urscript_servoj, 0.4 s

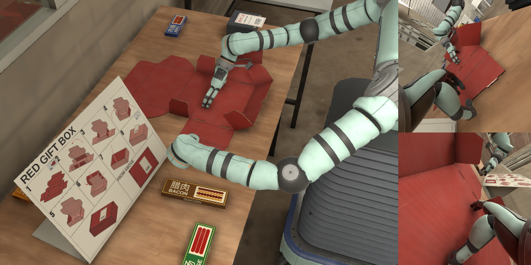R joints 57 18 -38 65 82 -69 -33, 585 -7 -3, 21 -1 -98, 14 99 2, 81, tips 12 -32 88, 18 110 90, 3 111 91. L joints 44 49 -25 63 127 -85 -63, 565 297 20, 17 -16 -97, -12 98 -19, 14, tips 14 -20 91, 15 -58 91, 5 -36 62. Torso joints 219. Base. Camera 248 1127 1033, 23 -66 -72, -94 -33 0
servoj([0.9888, 0.3179, -0.6642, 1.1258, 1.4300, -1.2000, -0.5830]) # right
rq_move(0) # right
set_thumb([0.012, -0.032, 0.088]) # right
set_index([0.018, 0.110, 0.090]) # right
set_middle([0.003, 0.111, 0.091]) # right
servoj([0.7680, 0.8519, -0.4399, 1.0919, 2.2223, -1.4774, -1.1054]) # left
rq_move(209) # left
set_thumb([0.014, -0.020, 0.091]) # left
set_index([0.015, -0.058, 0.091]) # left
set_middle([0.005, -0.036, 0.062]) # left
set_torso([0.219])
set_base([0.000, 0.000, 0.0000])

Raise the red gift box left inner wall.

servoj([0.9842, 0.3012, -0.6679, 1.0817, 1.4241, -1.1805, -0.6165]) # right
set_thumb([0.019, -0.022, 0.096]) # right
set_index([0.020, 0.107, 0.093]) # right
set_middle([0.005, 0.104, 0.094]) # right
servoj([0.7734, 0.8418, -0.4442, 1.0640, 2.2207, -1.4850, -1.1162]) # left
set_torso([0.218])
set_base([0.000, 0.000, 0.0005])
